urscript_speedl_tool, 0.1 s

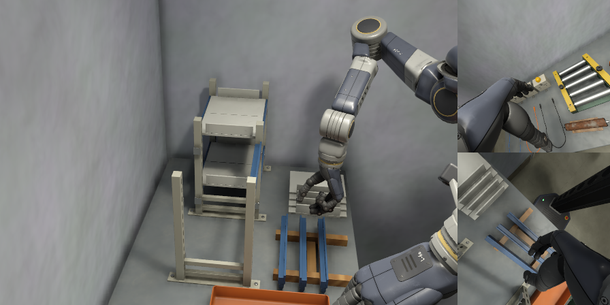R 213 782 1082, -64 77 3, 77 64 -3, 30, tips 15 25 124, 24 70 125, 6 69 126, -10 40 66, -22 39 60. L 188 503 435, 0 100 0, 100 0 3, 96, tips 15 12 123, 21 -106 124, 4 -106 125, -13 -107 122, -28 -104 102. Base. Camera 1812, 1 51 86, 100 -1 0

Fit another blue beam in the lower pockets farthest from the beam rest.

speedl(in_tool([-0.014, 0.092, 0.018, -0.68, 0.08, 0.08]), a=5) # right
rq_move(175) # right
set_thumb([0.000, 0.000, 0.000]) # right
set_index([0.000, 0.000, 0.000]) # right
set_middle([0.000, 0.000, 0.000]) # right
set_ring([0.000, 0.000, 0.000]) # right
set_little([0.000, 0.000, 0.000]) # right
speedl(in_tool([0.000, 0.000, 0.000, 0.00, 0.00, 0.00]), a=5) # left
rq_move(0) # left
set_thumb([0.000, 0.000, 0.000]) # left
set_index([0.000, 0.000, 0.000]) # left
set_middle([0.000, 0.000, 0.000]) # left
set_ring([0.000, 0.000, 0.000]) # left
set_little([0.000, 0.000, 0.000]) # left
set_base([0.000, 0.000, 0.00])
